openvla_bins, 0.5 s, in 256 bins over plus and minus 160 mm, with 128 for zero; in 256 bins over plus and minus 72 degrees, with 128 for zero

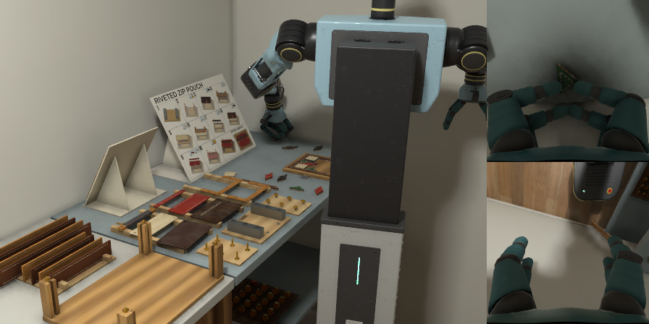R 696 -112 1833, 0 94 35, -96 -9 25, 112, tips 19 -66 131, 19 66 131, -19 66 131, -19 -66 131. L 137 -98 2320, 16 83 54, -80 -21 56, 14, tips 19 15 109, 19 -15 109, -19 -7 108, -19 6 108. Base. Camera 739, 0 -94 -35

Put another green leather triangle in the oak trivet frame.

128 128 128 128 128 128 255 128 128 128 128 128 128 128 128 128 128 128 128 135 119 109 128 128 128 0 128 127 127 128 129 128 128 129 127 128 127 127 128 128 128
